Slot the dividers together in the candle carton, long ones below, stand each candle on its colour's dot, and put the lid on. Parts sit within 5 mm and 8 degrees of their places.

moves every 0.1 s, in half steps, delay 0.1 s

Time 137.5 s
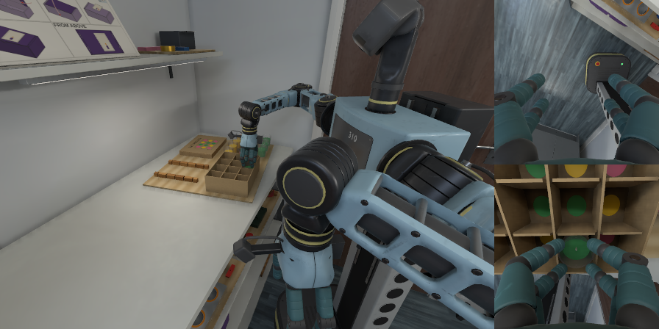C529 R500614466500600500526500597029t518477631i519522631m481522631r481477631e559555514 L514585300500600500493500600076t519546631i519454631m481454631r481546631e575552259

Rm500502500r500499500
Rt500501500
Rt500501500
hold
Ri500499500
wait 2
R502488501
R501474504
R498464523
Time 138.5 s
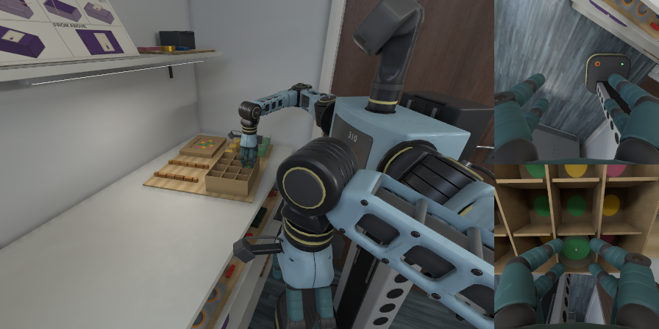C529 R500614466500600500526500597030t518477631i519523631m481524631r481476631e560554514 L514585300500600500493500600076t519546631i519454631m481454631r481546631e575552259

R496462548t500494500i500506500m500505500r500494500
R490474585t500493500i500507500m500506500
R487488613e543496506
R485500631r500497500e544500502
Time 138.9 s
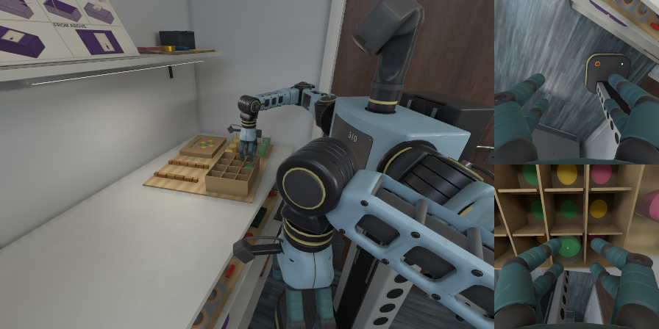C529 R498609474500600500526500597040t518471631i519528631m481528631r481472631e565553514 L514585300500600500493500600076t519546631i519454631m481454631r481546631e575552259

R485506638
R485506631
R486506619
R490504593
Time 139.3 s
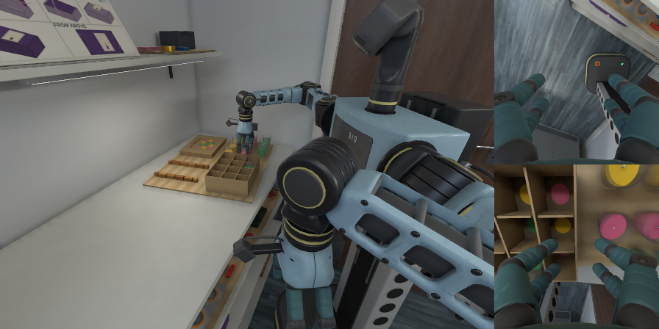C529 R495609494500600499526501597044t518470631i519530631m481530631r481470631e569553514 L514585300500600500493500600076t519546631i519454631m481454631r481546631e575552259

R494504567
R497502540
hold
hold
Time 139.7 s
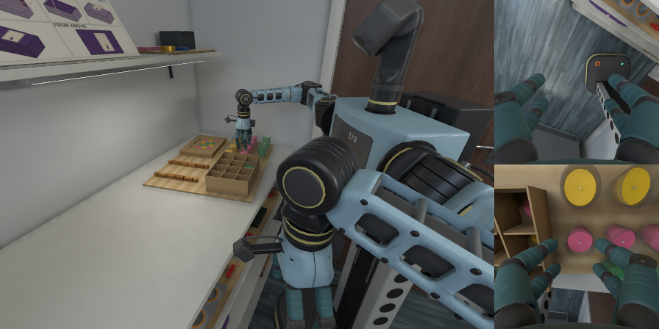C529 R494610505500600499526501597044t518470631i519530631m481530631r481470631e570553514 L514585300500600500493500600076t519546631i519454631m481454631r481546631e575552259

hold
hold
R502510500
R502522500
R502534500
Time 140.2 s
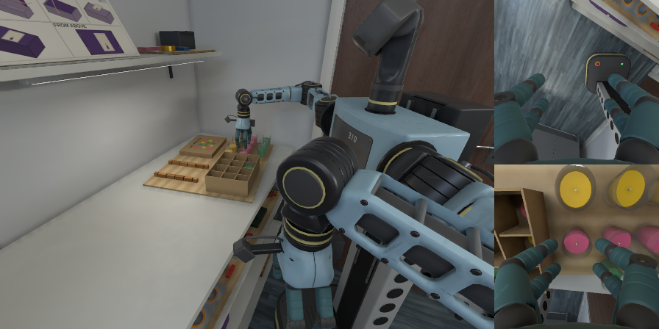C529 R494611505500600500526500597044t518470631i519530631m481530631r481470631e570553514 L514585300500600500493500600076t519546631i519454631m481454631r481546631e575552259

R502536500
R502528500
hold
hold
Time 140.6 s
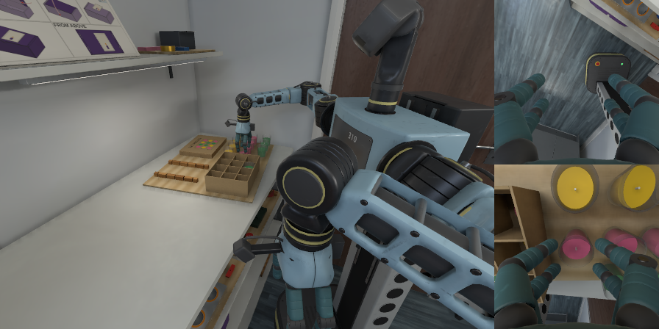C529 R494616505500600500526500597044t518470631i519530631m481530631r481470631e569553514 L514585300500600500493500600076t519546631i519454631m481454631r481546631e575552259

Rt500505500i500495500m500495500r500505500
hold
Rt500505500i500495500m500495500r500505500
Rt500505500i500495500m500495500r500505500
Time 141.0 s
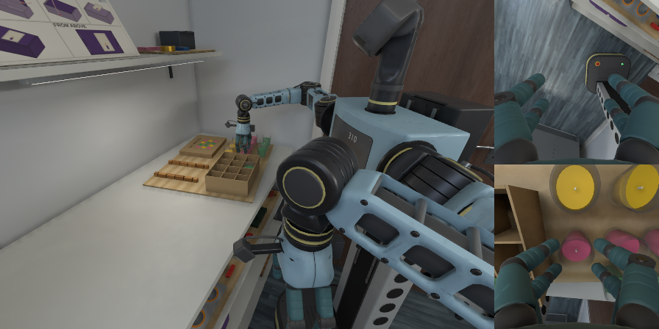C529 R494616505500600500526500597036t518474631i519527631m481526631r481474631e569553514 L514585300500600500493500600076t519546631i519454631m481454631r481546631e575552259

Rt500505500i500495500m500495500r500505500
Rt500501500i500495500m500499500r500505500
Rt500503499i500495499m500494499r500505499
Rt500506498i500492497m500490497r500509497
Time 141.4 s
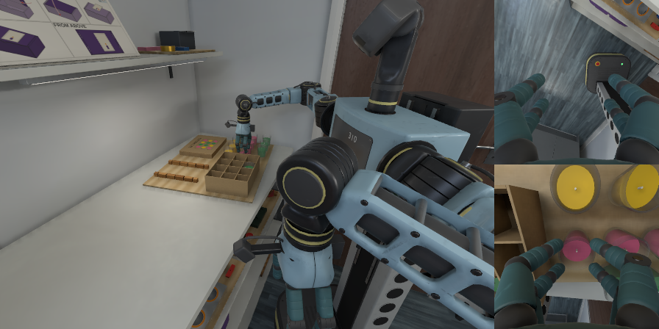C529 R494616505499600500526500597031t518476631i519524631m481525632r481476632e569553514 L514585300500600500493500600076t519546631i519454631m481454631r481546631e575552259

Rr500508497
Ri500493498
Rt500505499i500493499m500492498r500508498
Rt500504499i500493498m500492498r500508498
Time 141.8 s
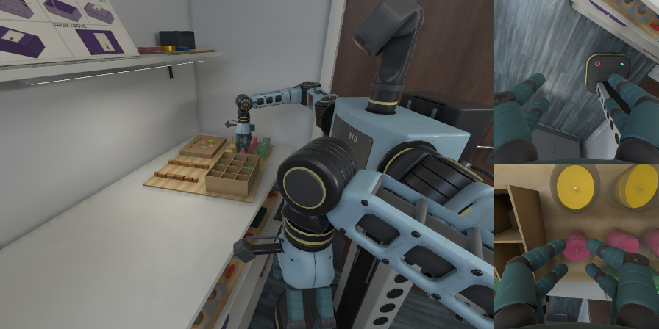C529 R494616505499600500526500597021t519481630i519519630m481519630r481481630e569553514 L514585300500600500493500600076t519546631i519454631m481454631r481546631e575552259

Rt500505499i500492498m500491498r500509498
R502502500t500506498i500490497m500490497r500510497
Rt500507498i500489496m500488496r500511496
R502500500i500488496m500487496r500513496
R502488500t500508497i500486495m500486495r500514495
R502470500t500509497i500485495m500485494r500515495
R502440500t500510497i500484494m500483494r500517494
R503412497i500483493m500482493r500518493
R506396490t499511496i500482493m500481493r500519493
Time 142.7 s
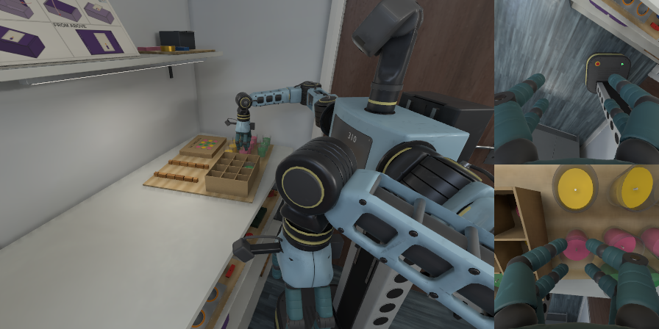C529 R493611505499600500526500597021t520482630i519519630m481519630r481481630e570552514 L514585300500600500493500600076t519546631i519454631m481454631r481546631e575552259

R511394477t499512496i500480492m500480492r500520492
R522418441t499513495i500479491m500479491r500522491
R535450407t499514495i500478491m500478490r500523490
R543476384e504504501
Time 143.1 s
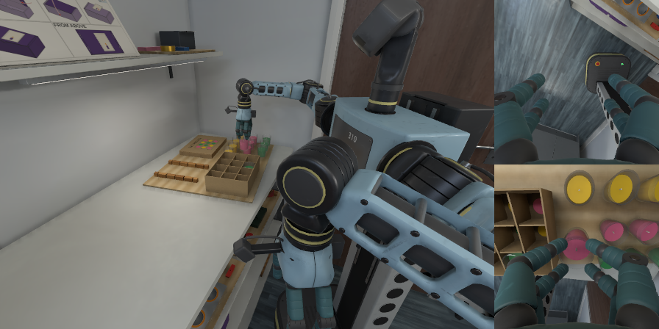C529 R495596501499600500526500597021t520482630i519519630m481518630r481481630e571552514 L514585300500600500493500600076t519546631i519454631m481454631r481546631e575552259

R547492381500500498500
R541498399
R531502424
R519502454
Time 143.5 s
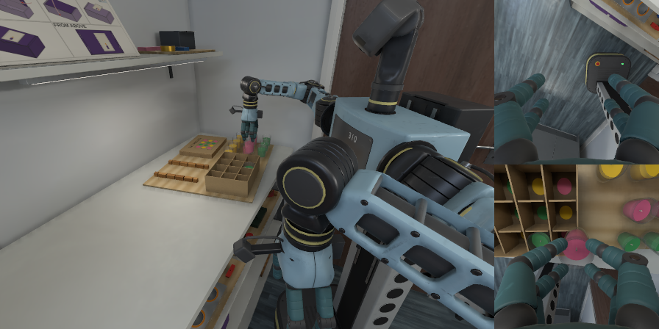C529 R502595484499600501526500597021t520482630i519519630m481518630r481481630e571552514 L514585300500600500493500600076t519546631i519454631m481454631r481546631e575552259

hold
hold
hold
hold
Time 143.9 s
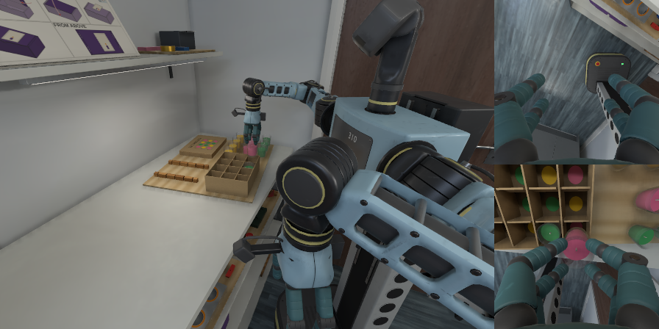C529 R503595480500600500526500597021t520482630i519519630m481518630r481481630e570552514 L514585300500600500493500600076t519546631i519454631m481454631r481546631e575552259

R502514500
R501530498
R501552498
R502566500
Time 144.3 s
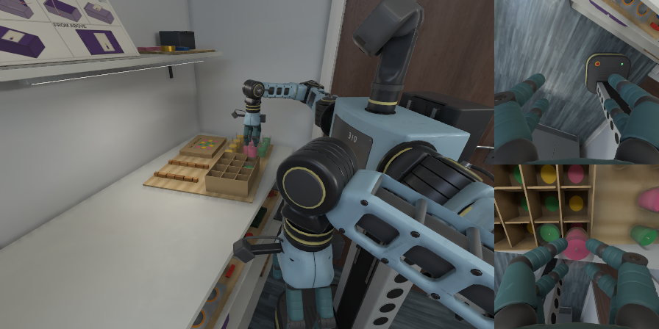C529 R503599480500600500526500597021t520482630i519519630m481518630r481481630e571552514 L514585300500600500493500600076t519546631i519454631m481454631r481546631e575552259

R502572500
R502570500
R502560500
R504546499
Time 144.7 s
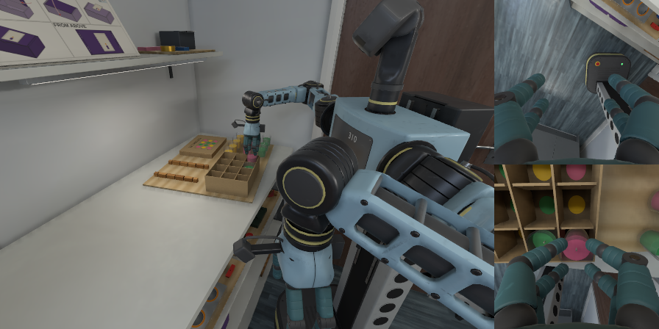C529 R503610480500600500526500597020t520482630i519519630m481518630r481481630e571552514 L514585300500600500493500600076t519546631i519454631m481454631r481546631e575552259

R504528499t499509497i500484494m500484494r500517494
Rt499501499i500495498m500496498r500505498
R502504500t499495501i500504501m500504501r500496501
Rt499494501i500505501m500506501r500495501
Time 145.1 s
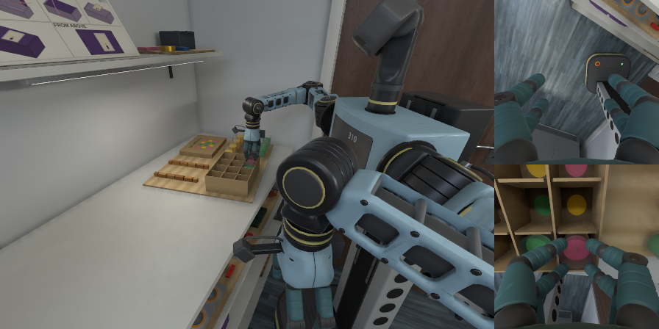C529 R503614480500600500526500597022t519481630i519519630m481518630r481481630e571552514 L514585300500600500493500600076t519546631i519454631m481454631r481546631e575552259

Ri500506501r500494501
Ri500504501r500497501
Ri500501500m500501500r500499500
Rt500501500
Rt500501500
hold
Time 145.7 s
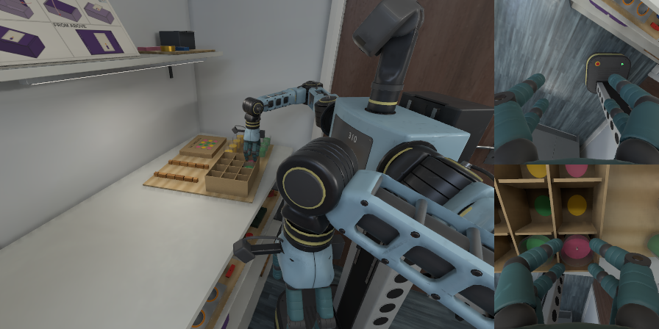C529 R503614479500600500526500597030t519477631i519523631m481523631r481477631e571552514 L514585300500600500493500600076t519546631i519454631m481454631r481546631e575552259

hold
R502486500
R503474505
R510468524
R521468550t500494500i500506500m500506500r500494500e540496496
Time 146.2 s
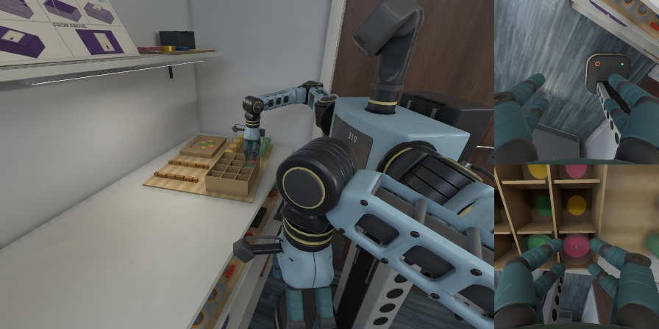C529 R503611480500600500526500597030t519477631i519523631m481523631r481477631e572552514 L514585300500600500493500600076t519546631i519454631m481454631r481546631e575552259

R535480582t500493500i500507500m500507500r500493500e566494492
R545492608r500494500e577494487
R552502625e582496484
R551506632
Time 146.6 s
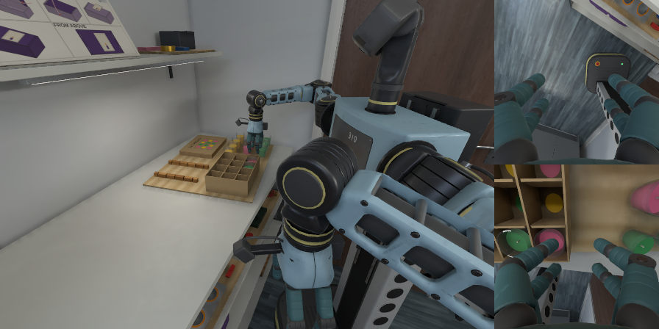C529 R509609495500600499526501597043t519470631i519529631m481530631r481470631e583551513 L514585300500600500493500600076t519546631i519454631m481454631r481546631e575552259

R549506624
R544506611
R536504588
R526504564
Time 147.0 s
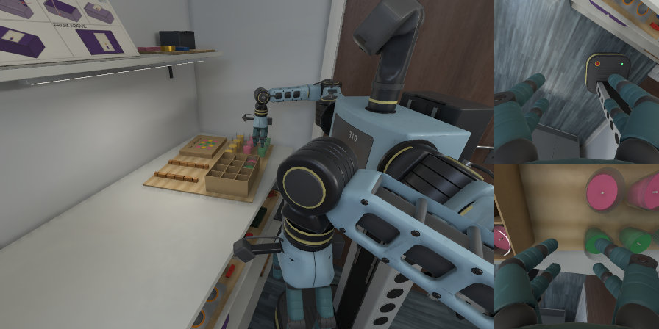C529 R515610513500600499526501597044t519470631i519530631m481530631r481470631e592550511 L514585300500600500493500600076t519546631i519454631m481454631r481546631e575552259

R517502537
hold
hold
hold
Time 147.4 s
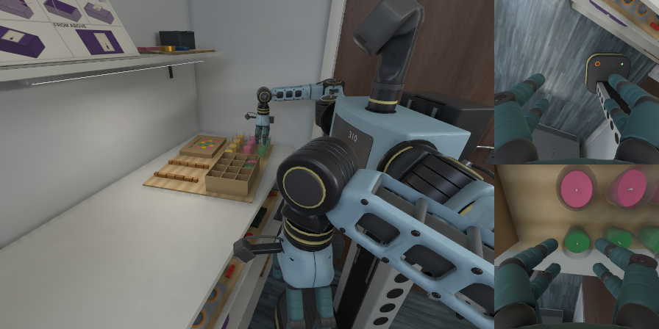C529 R517610518500600500526500597044t519470631i519530631m481530631r481470631e593550510 L514585300500600500493500600076t519546631i519454631m481454631r481546631e575552259

hold
R502510500
R502522500
R502534500
R502536500
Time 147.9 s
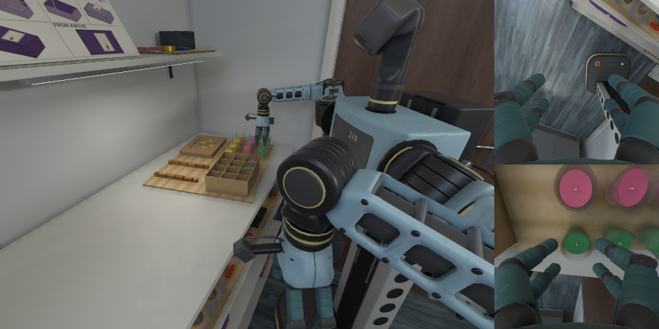C529 R517613518500600500526500597044t519470631i519530631m481530631r481470631e593549510 L514585300500600500493500600076t519546631i519454631m481454631r481546631e575552259

R502526500
R502514500
hold
Rt500505500i500495500m500495500r500505500
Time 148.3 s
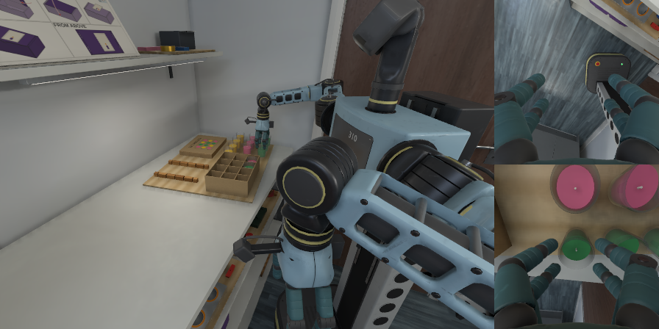C529 R517616518500600500526500597044t519470631i519530631m481530631r481470631e592549510 L514585300500600500493500600076t519546631i519454631m481454631r481546631e575552259

hold
Rm500495500r500505500
Rt500505500i500495500m500495500r500505500
Rt500505500i500495500m500495500r500505500
